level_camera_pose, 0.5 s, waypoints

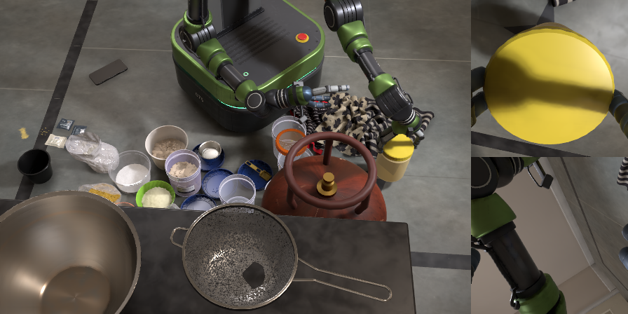R 254 1343 1180, 96 20 18, -26 88 39, 124, tips 0 -71 145, 12 70 146, -12 70 147. L 468 1517 1107, -4 100 -1, 100 4 6, 97, tips 0 57 145, 12 -58 146, -12 -57 146. Camera 1708, -3 81 58, 100 4 0
R563836545596520518474588539124t500500500i500500500m500500500 L617879527496600499600504506097t500500500i500500500m500500500

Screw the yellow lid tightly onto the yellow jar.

Ri500500501 L617889527496600499600504506082t500472500i500524500m500524500
